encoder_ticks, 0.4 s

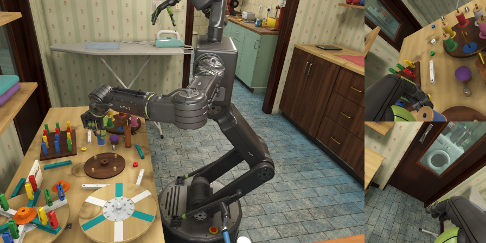R joints 46 111 2 115 113 -92 24, 286 -399 1207, 0 0 -100, 100 0 0, 96, tips 15 -12 123, 21 106 124, 4 106 125, -13 107 122, -28 104 102. L joints 102 82 -108 108 107 -50 -31, 429 335 908, 0 0 -100, -66 75 0, 22, tips 15 -28 124, 23 -65 126, 6 -64 125, -10 -43 56, -22 -41 51. Torso joints 373. Base. Camera 99 1139 1437, 3 -87 -49, -100 -6 5
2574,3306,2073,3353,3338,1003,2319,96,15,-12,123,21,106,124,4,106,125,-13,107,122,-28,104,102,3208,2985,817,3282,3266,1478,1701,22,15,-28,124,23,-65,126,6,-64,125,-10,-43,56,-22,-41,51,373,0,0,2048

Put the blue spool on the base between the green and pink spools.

2570,3308,2077,3351,3340,1003,2318,96,15,-12,123,21,106,124,4,106,125,-13,107,122,-28,104,102,3274,2881,759,3409,3113,1533,2001,6,16,-35,123,23,-60,124,6,-62,124,-10,-43,56,-21,-41,52,372,0,0,2048
